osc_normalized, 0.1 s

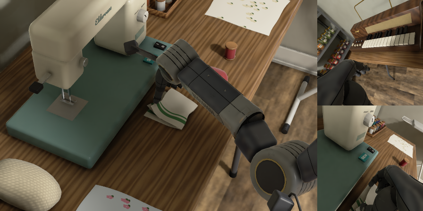R 277 -724 804, 19 -12 -97, -58 -81 -2, 26, tips 15 19 124, 15 75 125, 6 43 75, -10 40 67, -22 39 60. L 420 -82 984, 0 0 -100, -100 0 0, 96, tips 15 12 123, 21 -106 124, 4 -106 125, -13 -107 122, -28 -104 102. Camera 606 113 1680, -25 -65 -72, -94 33 3

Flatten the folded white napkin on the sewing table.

[0.001, 0.003, -0.031, 0.012, -0.016, 0.025, 0.46, 0.000, 0.000, 0.000, 0.000, 0.000, 0.000, 0.000, 0.000, 0.000, 0.000, 0.000, 0.000, 0.000, 0.000, 0.000, 0.000, 0.000, 0.000, 0.000, 0.000, 0.000, -1.00, 0.000, 0.000, 0.000, 0.000, 0.000, 0.000, 0.000, 0.000, 0.000, 0.000, 0.000, 0.000, 0.000, 0.000, 0.000]
